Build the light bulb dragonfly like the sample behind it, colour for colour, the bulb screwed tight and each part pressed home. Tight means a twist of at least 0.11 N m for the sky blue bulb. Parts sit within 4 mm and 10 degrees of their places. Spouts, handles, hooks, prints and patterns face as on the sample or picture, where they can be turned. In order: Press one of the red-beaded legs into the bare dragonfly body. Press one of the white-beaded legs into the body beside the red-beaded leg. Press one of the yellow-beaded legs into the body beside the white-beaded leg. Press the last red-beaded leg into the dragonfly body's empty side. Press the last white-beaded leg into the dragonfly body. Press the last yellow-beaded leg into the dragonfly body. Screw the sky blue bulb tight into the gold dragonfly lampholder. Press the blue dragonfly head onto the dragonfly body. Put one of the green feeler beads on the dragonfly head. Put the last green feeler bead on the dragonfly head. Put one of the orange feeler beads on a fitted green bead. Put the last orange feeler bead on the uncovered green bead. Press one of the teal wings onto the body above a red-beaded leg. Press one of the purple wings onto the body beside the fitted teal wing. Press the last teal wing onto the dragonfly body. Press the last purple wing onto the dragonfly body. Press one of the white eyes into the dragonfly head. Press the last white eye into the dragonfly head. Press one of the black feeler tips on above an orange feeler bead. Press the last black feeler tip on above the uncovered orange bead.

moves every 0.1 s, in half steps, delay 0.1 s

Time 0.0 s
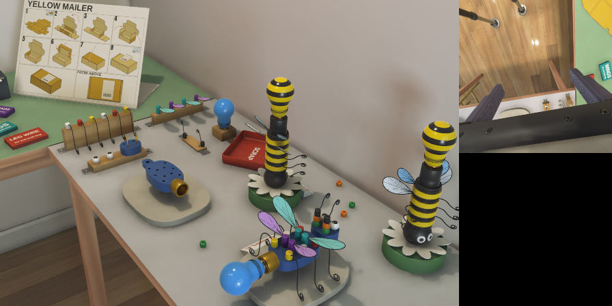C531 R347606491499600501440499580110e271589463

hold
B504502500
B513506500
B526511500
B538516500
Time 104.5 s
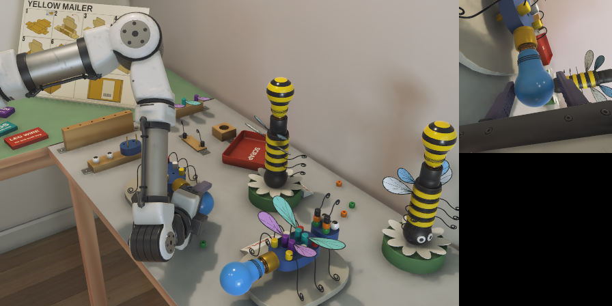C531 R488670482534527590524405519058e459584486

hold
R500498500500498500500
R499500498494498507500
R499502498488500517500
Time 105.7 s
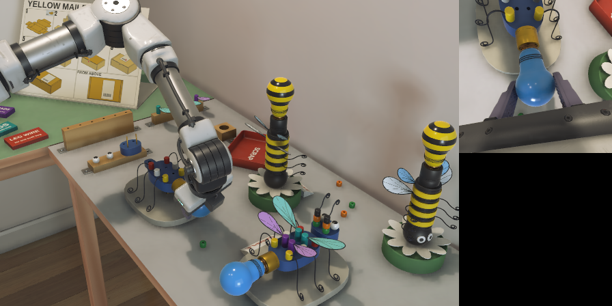C531 R485672480478584549578486560057e445583514

R494500496445502567500
R495498498449502561500e513562500
R496498500464502546500
R496498502481502526511e512518488
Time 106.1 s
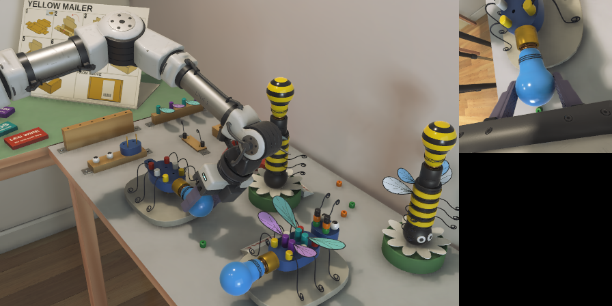C531 R484672480441579519572540556057e447594515

R498498501493502510500
R499500503499502503500
hold
hold
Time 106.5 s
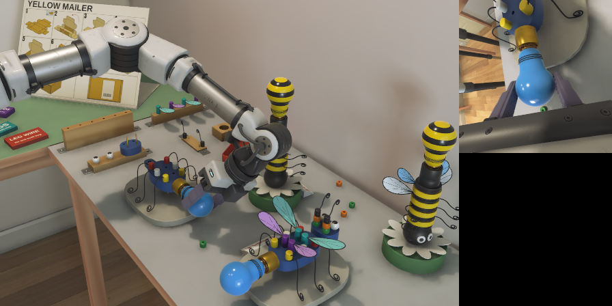C531 R484672480438576517571546554068e448595514

hold
hold
hold
R500500500507500490500
R502502499518500476500
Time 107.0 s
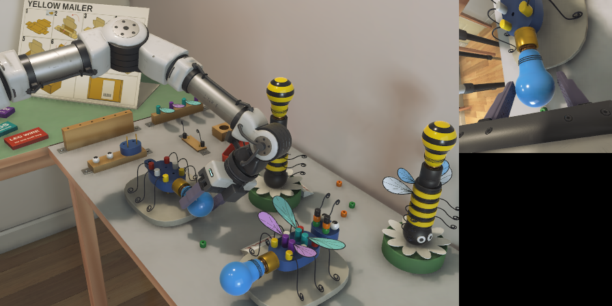C531 R484672480439577519572543555069e447594514

R504502500538500454500e486438502
R506502504555498433500
R507500506563500422500e492428482
R507500506565500417500e508456470
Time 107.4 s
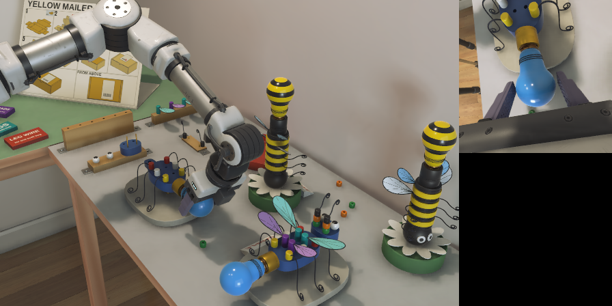C531 R485672481476585548579489560069e445581513

R509498505565500417500e526474448
R509494505565500417500e542492425
R510490507566500419500e553518409
R509488505561500423500e556532397
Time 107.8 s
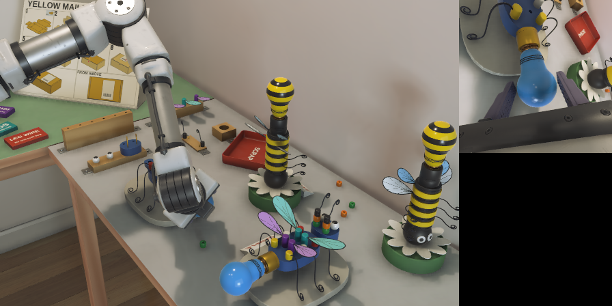C531 R487671482521555581551423538069e452579499

R505490502545500441500e542532414
R503492501527500463488e524526447
R501498502512500483500
hold
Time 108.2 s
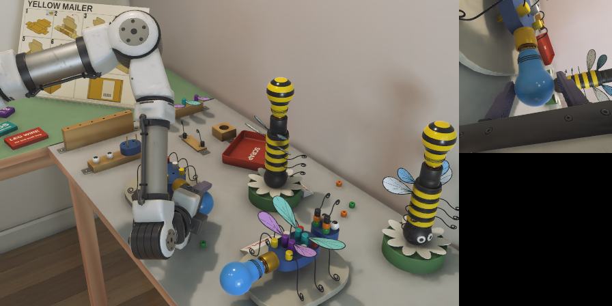C531 R487669482534527590524405519069e458584486

hold
hold
R500498500500498500497
hold
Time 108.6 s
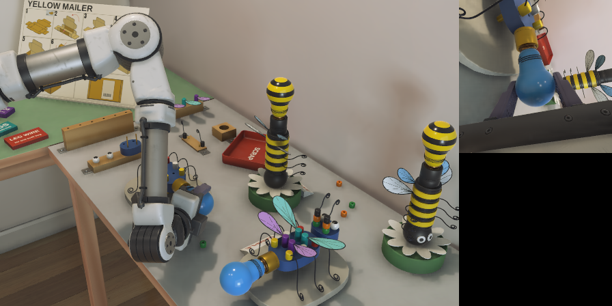C531 R487670482534526590525405519057e459585486

R500498500495500504500
R497500499489500514496
R496502497475500532509
R496506497464500546500e468456555
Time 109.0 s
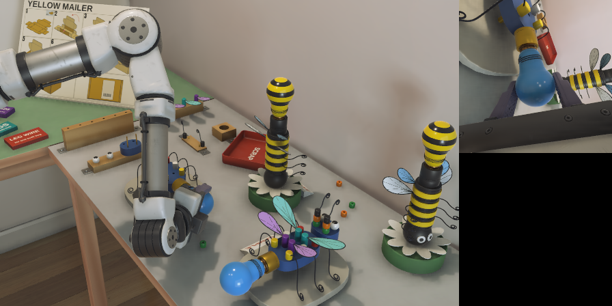C531 R487670482530538588536410526057e456581490

R496506495457500553500e459472577
R494506496453498555500e456498591
R494506496452498558500
R494506496452500558500
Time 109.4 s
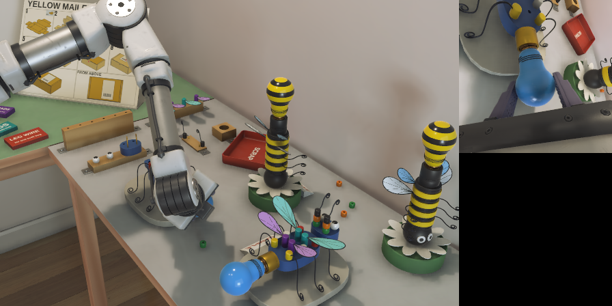C531 R486671481507571570566444550057e448579507

R494504496454500557500
R494504496454500557500e484530536
R494502496455500559500e493528519
R494500496455500559500e502536510
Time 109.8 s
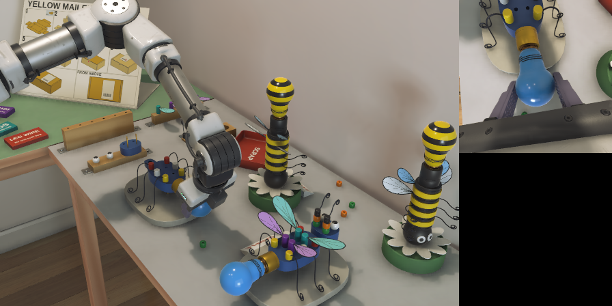C531 R485672480472586544579494561057e444584515

R495498498454500557500
R496498500457502553500e513556499
R494500501468502541500
R496498500481502526500e512518488
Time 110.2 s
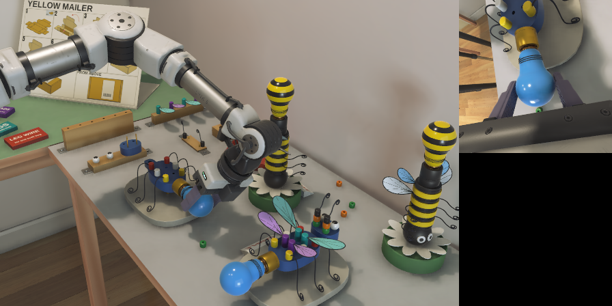C531 R484672480442579520573539556058e446594515

hold
R498500501497500504500
hold
hold
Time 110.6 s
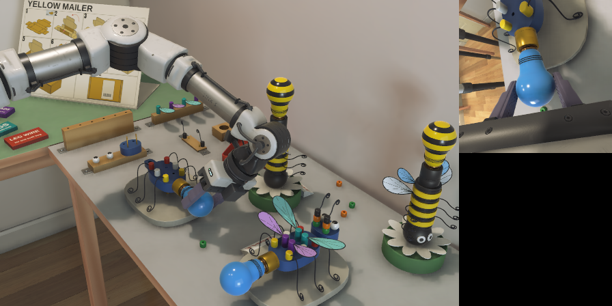C531 R484672480439577517571545554057e447594514

R498500501501500502516
hold
hold
hold
hold
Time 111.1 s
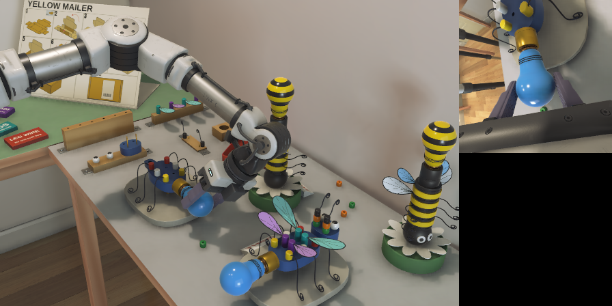C531 R483672480438577517571545554073e447594514

hold
R504496498504500494500
R512486497513500485500
R518474492524500471500
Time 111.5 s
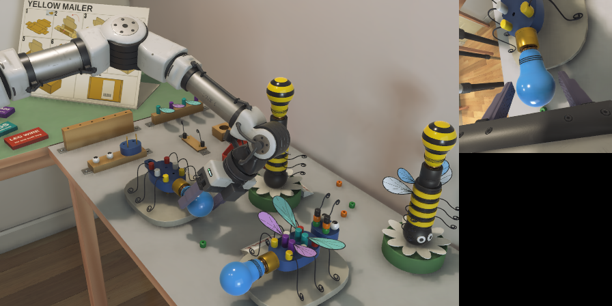C531 R484671480442579520573539556073e447592514

R521462484532500461500e496430482
R519460480532500459500e494426478
R513464481526500466500
R507476486518500478500
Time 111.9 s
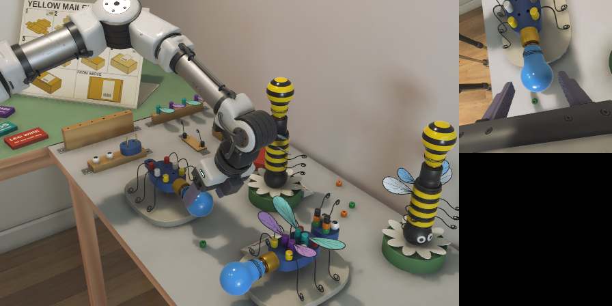C531 R488663476465586538579506561073e446579510

hold
hold
R499500503500500500500
hold
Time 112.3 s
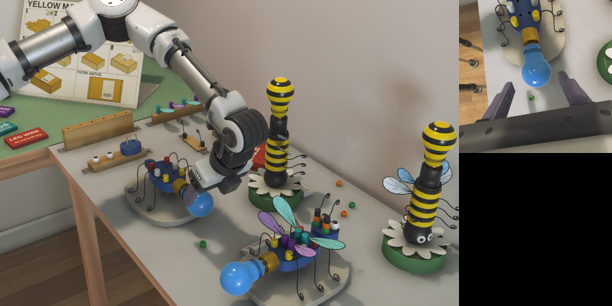C531 R488662475468586541579500561073e446577509

R500500500
R500496500500498500500
R501484497498492501500
R495468504496476497500
R483456517495454494500e468472530
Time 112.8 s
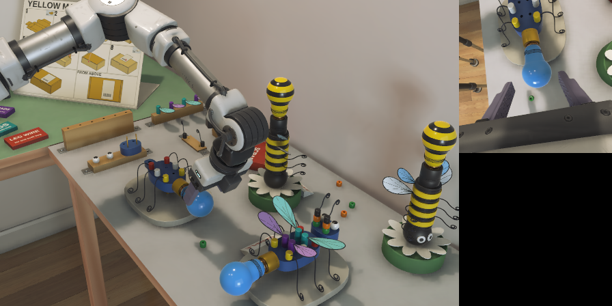C531 R488659475467586539577501564073e445576511

R468460539493432490500
R451476560492414488500e419496591
R441494576493404486500e394518609
R440500583495402485500e376522609
